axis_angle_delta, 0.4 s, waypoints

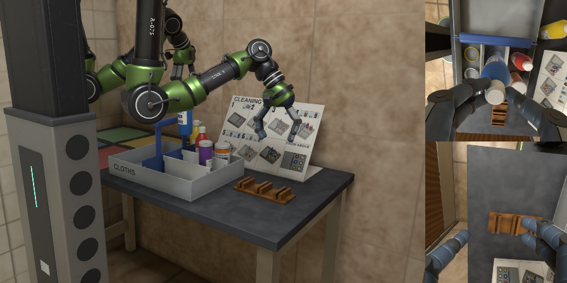R 340 -409 232, 0 0 -100, -20 98 0, 66, tips 0 -42 145, 12 41 146, -12 41 146. L 373 -19 332, 0 0 -100, 100 0 0, 15, tips 0 18 145, 12 -15 146, -12 -14 146. Base. Camera -562 -895 489, 75 60 -26, 63 -78 0

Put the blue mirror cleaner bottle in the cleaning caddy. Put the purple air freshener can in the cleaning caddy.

right position: 0.0 -0.4 0.0; rotation: -0.04 0.11 -0.99 1.6; gripper: 6.7; thumb: 0.0 0.0 0.0; index: 0.0 0.0 0.0; middle: 0.0 0.0 0.0
left position: -0.6 0.1 -10.2; rotation: -0.65 0.54 -0.53 0.6; gripper: 0.0; thumb: 0.0 -2.0 -0.9; index: 0.0 1.6 -0.6; middle: 0.0 2.0 -1.0
base: 0.0 0.0 0.0
